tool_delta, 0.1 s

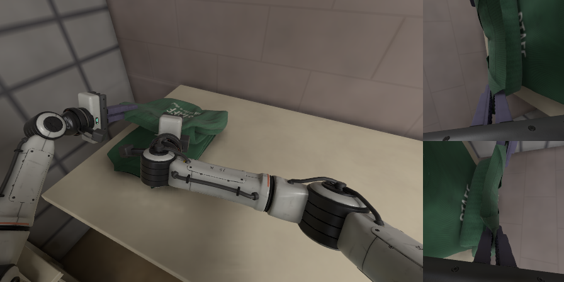R -99 375 496, 0 33 95, 15 -93 32, 8. L -260 375 572, 40 36 84, -15 93 -33, 6. Base. Head 0 42. Camera 1330, 0 67 74, 100 0 0

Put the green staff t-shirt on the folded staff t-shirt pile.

R503487492502500501499 L501514492498500500498 B500500500
